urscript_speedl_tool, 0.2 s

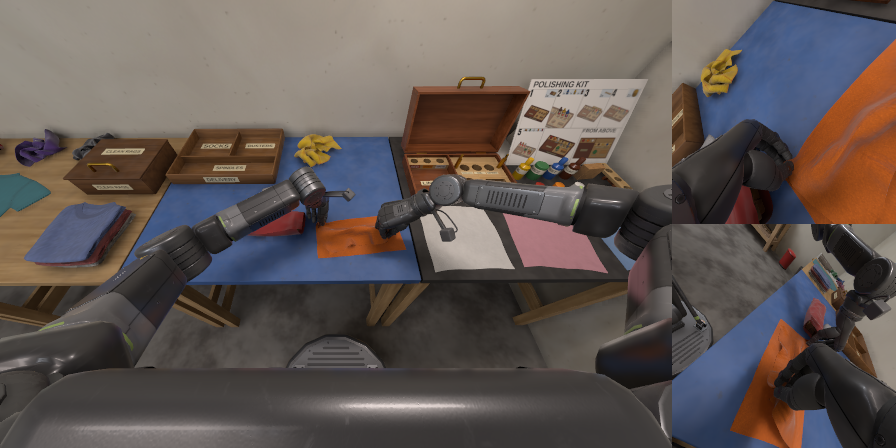R 153 566 362, 0 99 12, -100 0 -3, 0, tips 16 41 125, 21 54 126, 2 49 126, -13 47 122, -28 49 109. L -47 604 434, -2 97 -25, -12 -26 -96, 0, tips 17 -43 122, 21 -57 124, 4 -51 126, -13 -50 121, -28 -52 109. Base. Head 0 54. Camera 624, 0 82 58, 100 0 0

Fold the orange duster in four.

speedl(in_tool([0.057, -0.016, 0.052, -0.02, -0.07, -0.18]), a=5) # right
rq_move(254) # right
set_thumb([0.000, 0.000, 0.000]) # right
set_index([0.000, 0.000, 0.000]) # right
set_middle([0.000, 0.000, 0.000]) # right
set_ring([0.000, 0.000, 0.000]) # right
set_little([0.000, 0.000, 0.000]) # right
speedl(in_tool([0.000, 0.000, 0.000, 0.00, 0.00, 0.00]), a=5) # left
rq_move(255) # left
set_thumb([0.000, 0.000, 0.000]) # left
set_index([0.000, 0.000, 0.000]) # left
set_middle([0.000, 0.000, 0.000]) # left
set_ring([0.000, 0.000, 0.000]) # left
set_little([0.000, 0.000, 0.000]) # left
set_base([0.000, 0.000, 0.00])
set_head([0.00, 0.00])
